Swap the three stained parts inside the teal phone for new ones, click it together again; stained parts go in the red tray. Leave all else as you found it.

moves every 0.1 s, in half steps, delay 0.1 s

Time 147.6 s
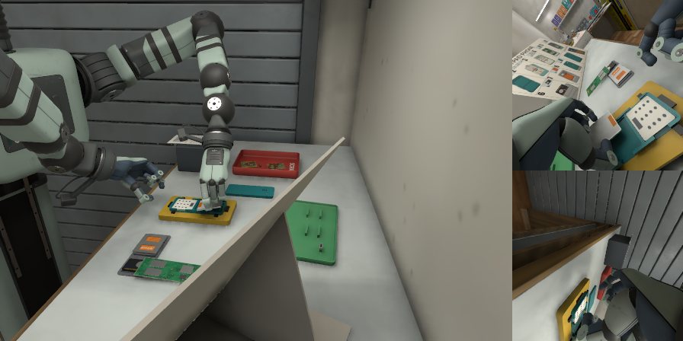C523 R444584407576565489514501599028t513511590i513567592m505537562r492534555e413499337 L472587401500600500505500600022t514485591i514437591m505463555r492465549e462503485

L488510519
L491506511
hold
hold
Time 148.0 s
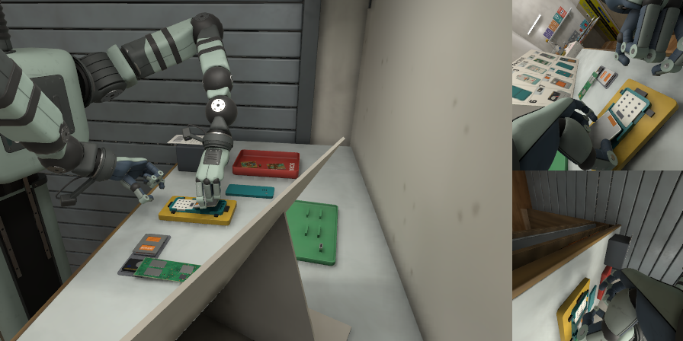C523 R444584406575565489514501599028t513511590i513567592m505537562r492534555e413499337 L470588405500600499513501599022t514485591i514437591m505463555r492465549e461505489

L498498498502500500500
hold
hold
hold
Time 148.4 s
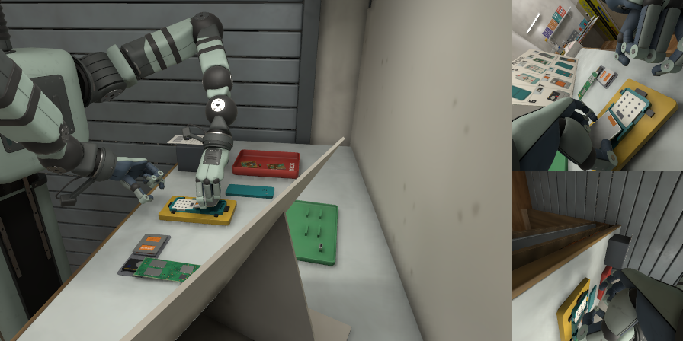C523 R444584406576565489514501599028t513511590i513567592m505537562r492534555e413499337 L470588405500600500513500599022t514485591i514437591m505463555r492465549e461504488

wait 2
L500500498498498500500
L500502498496498502500
L500504500494498503500
L500504500492496503500
L500504498
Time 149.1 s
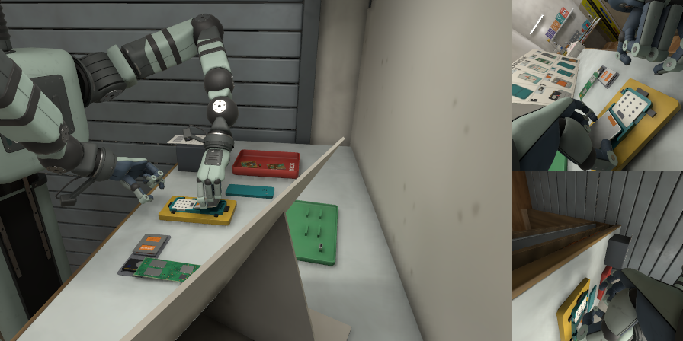C523 R444584406576565489514501599028t513511590i513567592m505537562r492534555e413499337 L470589405499600498512503599022t513485591i514437591m505463555r492465549e461506489

L498504498
L496504500498500500500
L496504502
L496504502500500502500
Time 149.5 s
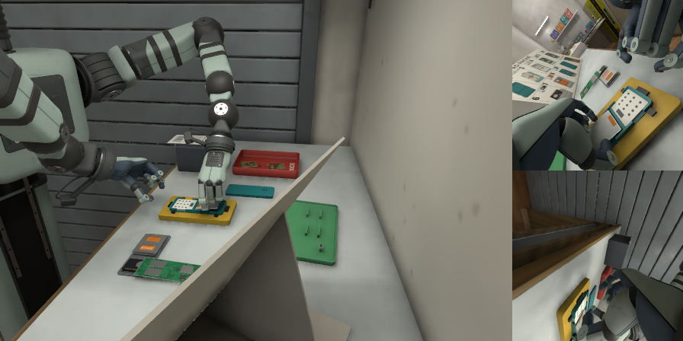C523 R444584406576565489514501599028t513511590i513567592m505537562r492534555e413499337 L470590405498600495511506599022t514485591i514437591m505463555r492465549e461507491

L496502500504500502500
L496502498506500503500
L498502498507500505500
L498502498504500504500
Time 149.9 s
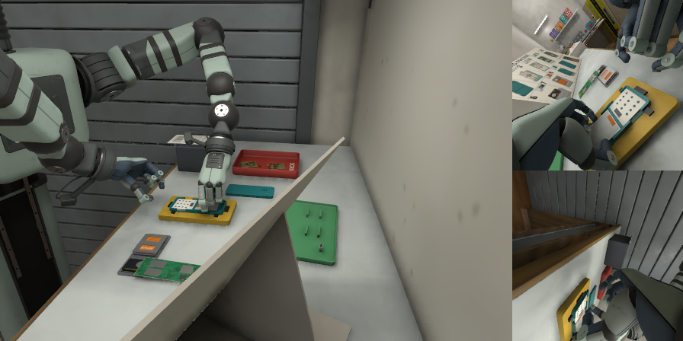C523 R444584406576565489514501599028t513511590i513567592m505537562r492534555e413499337 L470591405496600497510504599022t513485591i514437591m505463555r492465549e461507490

L498500498504500502500t501497499i500503499m500500499r500499499e505506491
Lt500499500i500501500r500500499e504506496
Lt500501500i500499500m500500501r500501500
Lm500500501r500501501
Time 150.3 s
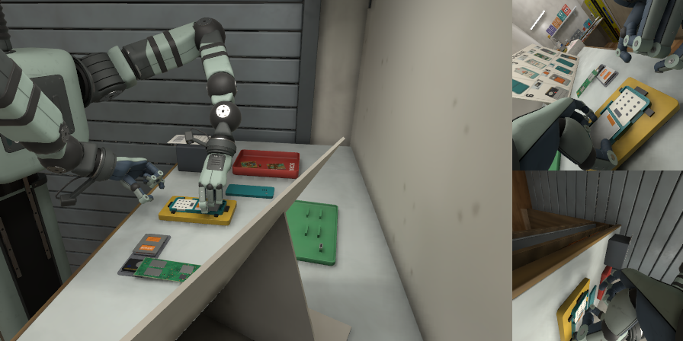C523 R444584406576565489514501599028t513511590i513567592m505537562r492534555e413499337 L470591405494600500510501599022t514485590i514437591m505463555r492465548e462508488

Lt500502500i500499500r500500501
Li500498500
Lm500500503r500500503
L498496500m500500505r500501504
L498494500i499499500m500500505r500501505
L498492500m500500504
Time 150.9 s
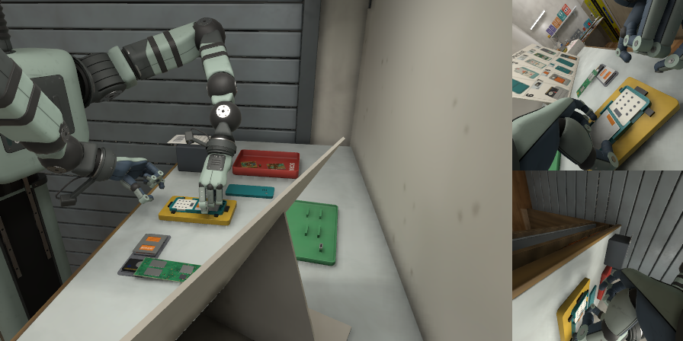C523 R444584406576565489514501599028t513511590i513567592m505537562r492534555e413499337 L470591405494600500510501599025t514487591i514435591m505463558r492466551e462507488

L498490498r500500502
L496490498r500500501
L496492498r500500501
hold
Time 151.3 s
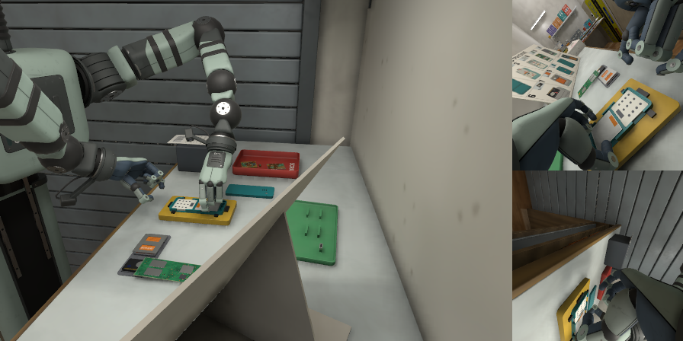C523 R444584406576565489514501599028t513511590i513567592m505537562r492534555e413499337 L470590405494600500510501599025t514487590i513435591m505463562r492466555e461507489

hold
L498498500
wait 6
L496498498
hold
hold
L498498498
